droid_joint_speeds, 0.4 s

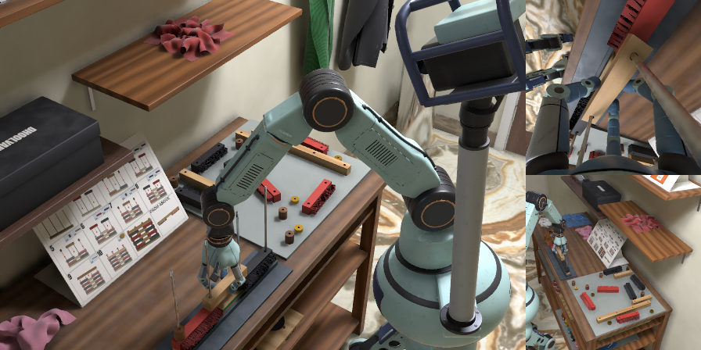R joints -12 30 107 -3 36 43, 458 100 95, 0 -1 -100, 88 -48 0, 33, tips 0 -30 147, 19 12 145, -19 12 145. Torso joints 285. Base. Camera 220 1182 1289, 10 -78 -61, -99 -12 -1

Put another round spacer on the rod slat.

[0.00, 0.00, 0.00, 0.00, 0.00, 0.00, 0.66, 0.000, -0.002, 0.000, 0.013, 0.007, 0.002, -0.016, 0.007, 0.002, 0.000, 0.000, 0.000, 0.000]
